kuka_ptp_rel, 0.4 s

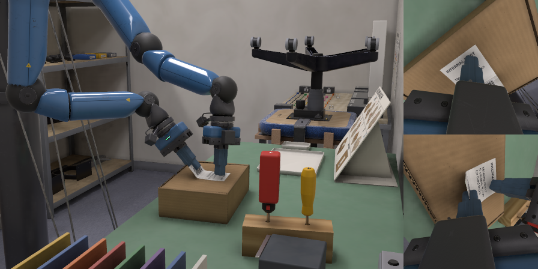R joints -28 -14 102 -29 -59 -41, 451 -121 105, 63 -13 -77, 75 -16 64, 0. L joints -36 39 39 9 -74 -24, 523 -148 101, -4 -17 -99, -84 -53 12, 0. Torso joints 802. Base. Camera 577 -1421 486, -8 97 -22, 100 8 0

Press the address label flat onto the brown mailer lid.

R: PTP_REL {A1 0.20, A2 -0.10, A3 0.75, A4 0.30, A5 -0.44, A6 -0.53}
R: GRIP(12.3)
L: PTP_REL {A1 -0.07, A2 1.41, A3 -4.37, A4 0.13, A5 2.89, A6 -0.43}
L: GRIP(0.1)
